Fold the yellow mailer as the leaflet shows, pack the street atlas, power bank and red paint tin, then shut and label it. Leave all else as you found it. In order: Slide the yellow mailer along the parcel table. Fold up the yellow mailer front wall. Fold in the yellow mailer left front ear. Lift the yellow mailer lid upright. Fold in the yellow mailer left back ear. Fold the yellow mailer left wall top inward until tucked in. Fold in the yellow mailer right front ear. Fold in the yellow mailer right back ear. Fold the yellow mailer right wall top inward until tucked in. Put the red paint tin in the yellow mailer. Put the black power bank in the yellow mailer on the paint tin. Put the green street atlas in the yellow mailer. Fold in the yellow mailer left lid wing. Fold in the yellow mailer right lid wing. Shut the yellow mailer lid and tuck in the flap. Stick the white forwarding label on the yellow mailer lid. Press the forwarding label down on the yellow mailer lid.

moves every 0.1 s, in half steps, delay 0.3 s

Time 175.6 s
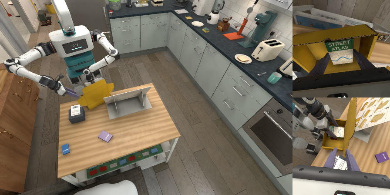C550 R362736443538587533564501423034e269673453 L388785482528591468575500566089e431700540

hold
R501500498500500500530 L500500500500500500514
hold
hold
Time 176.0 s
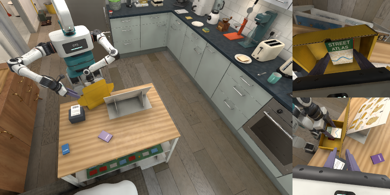C550 R365734440538586533565500424034e273671453 L387785482528591468576500566089e431700540

hold
hold
hold
L500476500
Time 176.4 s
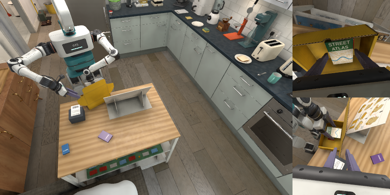C550 R366734439538586533566500424042e274671453 L387785482528591468575500566103e431700540

L498434499
L499410512501496506500
L503408531501486513500
L506416548501476520500
